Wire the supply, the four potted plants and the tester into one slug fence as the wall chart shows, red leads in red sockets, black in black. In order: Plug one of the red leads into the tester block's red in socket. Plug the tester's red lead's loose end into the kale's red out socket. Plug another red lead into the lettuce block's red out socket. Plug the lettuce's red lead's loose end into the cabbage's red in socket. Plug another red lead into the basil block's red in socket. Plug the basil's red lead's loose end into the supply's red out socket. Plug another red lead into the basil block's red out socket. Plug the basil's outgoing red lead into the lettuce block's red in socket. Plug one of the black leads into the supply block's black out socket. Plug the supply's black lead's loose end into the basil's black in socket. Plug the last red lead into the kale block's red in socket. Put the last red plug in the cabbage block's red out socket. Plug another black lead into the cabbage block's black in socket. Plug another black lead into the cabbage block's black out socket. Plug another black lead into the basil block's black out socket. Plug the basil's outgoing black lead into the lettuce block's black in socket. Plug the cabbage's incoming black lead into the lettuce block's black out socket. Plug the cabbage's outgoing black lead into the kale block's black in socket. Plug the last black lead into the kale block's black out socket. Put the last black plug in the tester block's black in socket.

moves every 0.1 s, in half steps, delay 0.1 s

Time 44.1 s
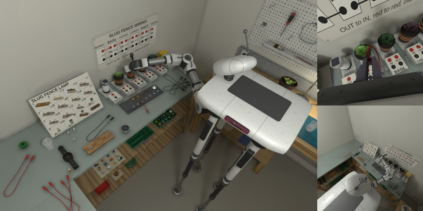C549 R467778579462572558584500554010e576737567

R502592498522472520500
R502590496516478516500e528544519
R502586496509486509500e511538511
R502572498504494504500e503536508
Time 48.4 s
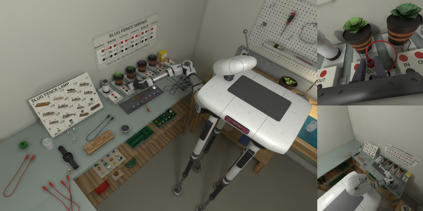C549 R466814580441556558570500571024e582756574

R500502498
R504498496
R509494491
R518484482498500500500
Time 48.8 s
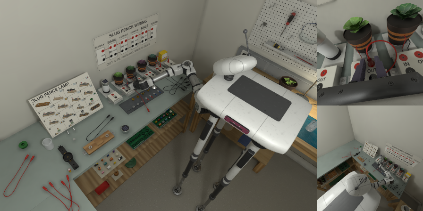C549 R466814579441556558570500571024e582756574

R527474473496502498500
R535464468491504491500
R539458466484504482500
R536456464477506476500e505442489
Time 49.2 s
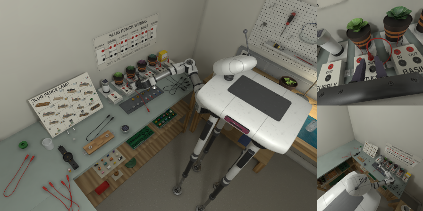C549 R472808573444561556571500570024e585752574

R535454466473508473500
R535454466471508473500
R535454466471506473500
R534458464471506473500
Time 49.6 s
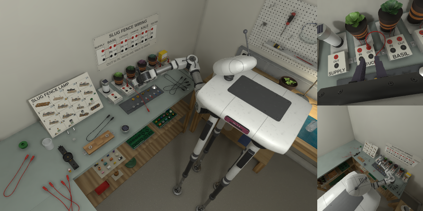C549 R480798566460580545575500566024e587742572

R535466456471506473500
R539478452471508475500
R541490449471508475500
R540500445469508475500
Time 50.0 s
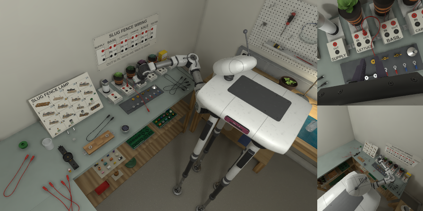C549 R487792556477593528578500562024e586737570

R538506444469506475500
R538510446469506475500
R538512446469508477500
R538514446469508477500
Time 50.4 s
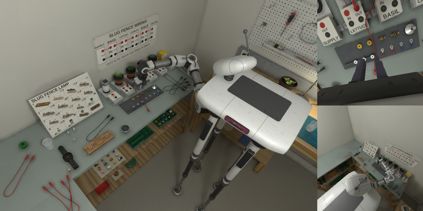C549 R496794544494600507581500559024e584739570

R538516446469506477500
R538518446469506477500
R538522446470508479500
R537530450468508479500
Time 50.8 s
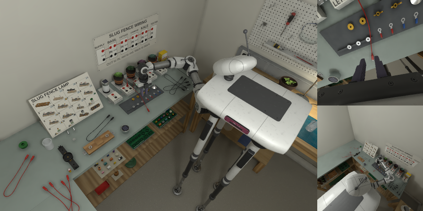C549 R503797533510598485584500554024e583744572

R533538452468506479500
R528546459468506479500
R523552467468508481500
R518548478474506485500
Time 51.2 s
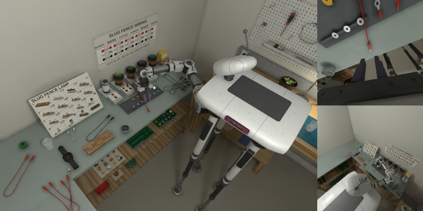C549 R510806523522590462587500550024e583754573

R512536485485504492500e501546506
R507520491494502497500e502530502
R502508496498500498500e500508500
R500502500
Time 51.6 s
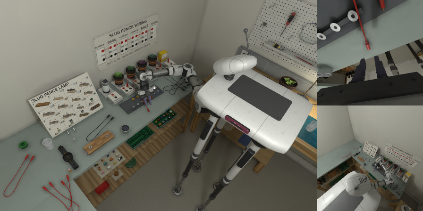C549 R512812520526584452588500548024e583764574

R498498500500500500500
hold
hold
R500526502500502500500
